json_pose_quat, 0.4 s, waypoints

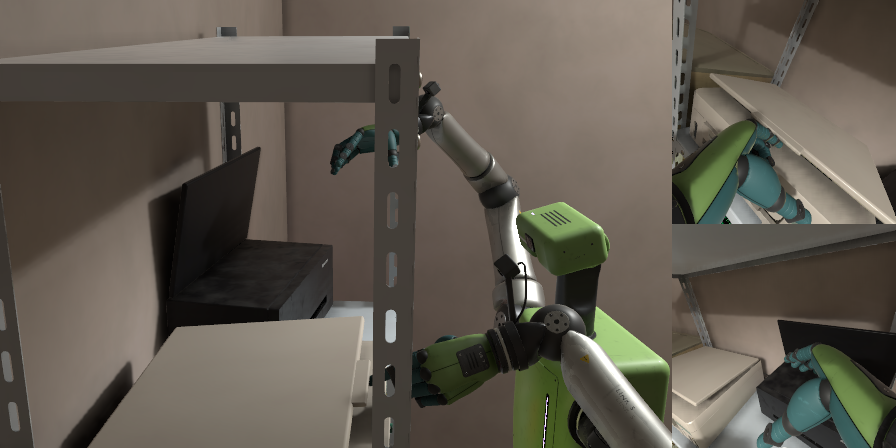R 388 -215 358, 25 69 -68, 96 -9 27, 96, tips 15 -12 123, 21 106 124, 4 106 125, -13 107 122, -28 104 102. L 432 258 177, 62 -64 -45, -74 -67 -7, 65, tips 16 12 123, 12 -92 127, 6 -44 74, -10 -41 66, -21 -39 59. Camera 629 1161 640, -12 -96 -27, -99 13 -1
{"right": {"position": [0.388, -0.215, 0.358], "rotation": [0.166, -0.640, -0.655, -0.367], "gripper": 0.096, "thumb": [0.015, -0.012, 0.123], "index": [0.021, 0.106, 0.124], "middle": [0.004, 0.106, 0.125], "ring": [-0.013, 0.107, 0.122], "little": [-0.028, 0.104, 0.102]}, "left": {"position": [0.432, 0.258, 0.177], "rotation": [0.184, 0.771, -0.365, 0.489], "gripper": 0.065, "thumb": [0.016, 0.012, 0.123], "index": [0.012, -0.092, 0.127], "middle": [0.006, -0.044, 0.074], "ring": [-0.010, -0.041, 0.066], "little": [-0.021, -0.039, 0.059]}}

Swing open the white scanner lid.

{"right": {"position": [0.389, -0.216, 0.358], "rotation": [0.167, -0.640, -0.654, -0.367]}, "left": {"position": [0.457, 0.251, 0.265], "rotation": [0.213, 0.730, -0.341, 0.553], "gripper": 0.067, "index": [0.018, -0.097, 0.127], "ring": [-0.010, -0.041, 0.065]}}
